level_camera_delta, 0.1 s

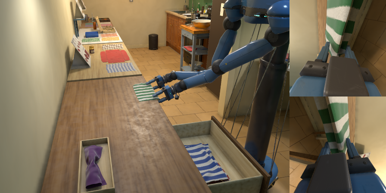R 18 753 1807, -92 34 -18, -34 -94 -7, 52. L 66 749 1566, -90 39 -19, 38 92 8, 52. Base. Camera 1540, -1 42 91, 100 2 0

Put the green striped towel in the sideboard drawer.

R504496501 L503496500500500500500 B500500500
